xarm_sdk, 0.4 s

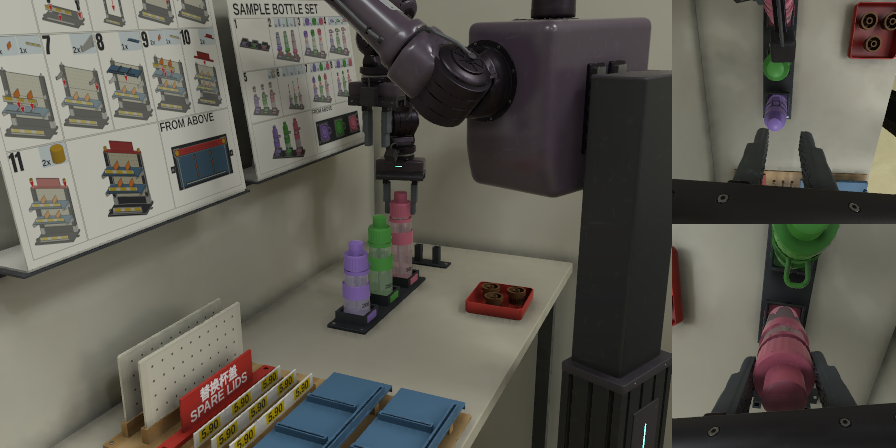R 511 -89 194, 1 0 -100, 81 59 1, 50. L 428 58 385, 0 1 -100, -94 -35 0, 28. Base. Camera -659 1030 632, 75 -59 -28, -63 -78 -3
right.set_servo_cartesian([510.8, -88.9, 194.3, 179.5, 0.1, 126.4])
right.set_gripper_position(385)
left.set_servo_cartesian([427.7, 57.7, 384.7, -179.8, 0.5, -69.2])
left.set_gripper_position(218)
base.move(0.0, 0.0, 0.0)

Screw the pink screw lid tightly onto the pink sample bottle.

right.set_servo_cartesian([509.9, -88.2, 193.4, 179.8, -0.4, 75.2])
right.set_gripper_position(308)
left.set_servo_cartesian([427.7, 57.9, 384.6, -179.8, 0.5, -69.2])
base.move(-0.1, 0.0, 0.0)
